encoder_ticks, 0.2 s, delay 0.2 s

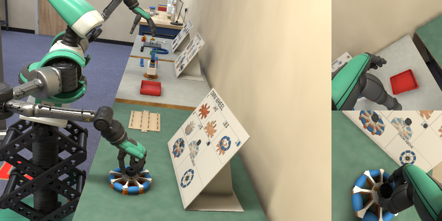R joints 104 131 -93 120 99 -55 -19, 311 -531 47, -1 1 -100, 100 7 -1, 18, tips 15 23 124, 14 69 125, 7 44 64, -10 41 57, -21 41 52. L joints 120 75 -56 111 91 -107 35, 420 329 348, 0 0 -100, -100 0 0, 96, tips 15 12 123, 21 -106 124, 4 -106 125, -13 -107 122, -28 -104 102. Torso joints 190. Base. Camera 171 -1469 663, 22 90 -38, 97 -18 13
3235,3544,988,3410,3178,1417,1833,18,15,23,124,14,69,125,7,44,64,-10,41,57,-21,41,52,3411,2901,1413,3307,3088,830,2441,96,15,12,123,21,-106,124,4,-106,125,-13,-107,122,-28,-104,102,190,0,0,2048

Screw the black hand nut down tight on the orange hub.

3199,3538,990,3569,2734,1331,2630,4,18,52,115,19,43,116,7,45,63,-10,43,56,-21,41,52,3406,2903,1410,3310,3087,835,2442,96,15,12,123,21,-106,124,4,-106,125,-13,-107,122,-28,-104,102,192,0,0,2048
